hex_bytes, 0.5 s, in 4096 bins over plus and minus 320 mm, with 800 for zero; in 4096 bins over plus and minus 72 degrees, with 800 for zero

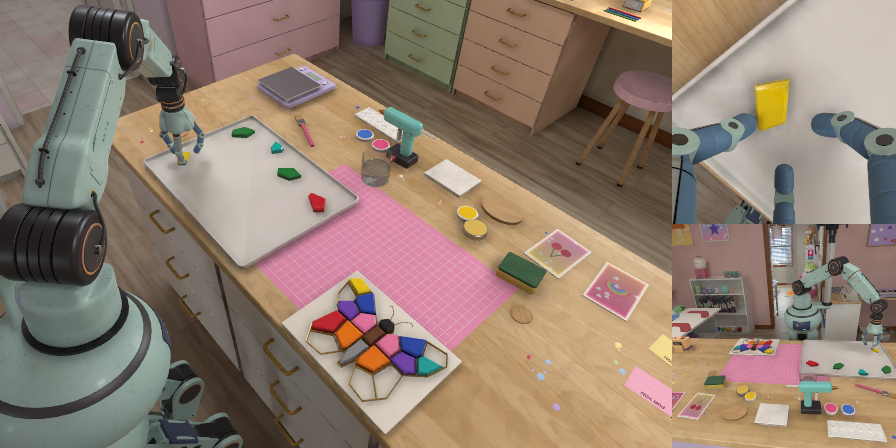R -410 845 1106, -1 100 -1, 91 0 -40, 52, tips 0 -34 147, 30 17 147, -29 17 147. Base. Camera 891, 2 71 70, 100 -2 0

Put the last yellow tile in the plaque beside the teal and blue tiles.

82A7908147F580184DA2B800800800800800800800800800800800800
